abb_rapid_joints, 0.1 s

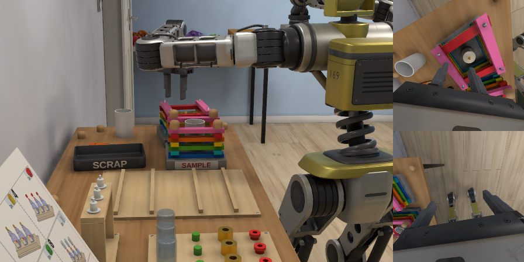R joints 104 20 -85 97 -76 98 -101, 402 -31 243, 0 0 -100, 0 -100 0, 110. L joints 77 70 -71 99 87 -97 -18, 430 376 142, 0 0 -100, -73 -69 0, 47. Torso joints 371. Base. Camera -1221 733 509, 93 -24 -28, -25 -97 1
T_ROB_R: MoveAbsJ [103.6,20.1,-84.6,97.2,-75.9,98.2,-101.2], vmax, fine, tool0;
T_ROB_R: g_MoveTo 110.0;
T_ROB_L: MoveAbsJ [76.9,69.6,-71.1,98.9,86.7,-97.4,-18.4], vmax, fine, tool0;
T_ROB_L: g_MoveTo 47.2;
Set_torso [370.9];
Set_base [0.0,0.0,0.0];

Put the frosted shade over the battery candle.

T_ROB_L: MoveAbsJ [77.4,68.8,-70.4,88.7,85.4,-97.8,-27.5], vmax, fine, tool0;
T_ROB_L: g_MoveTo 78.2;
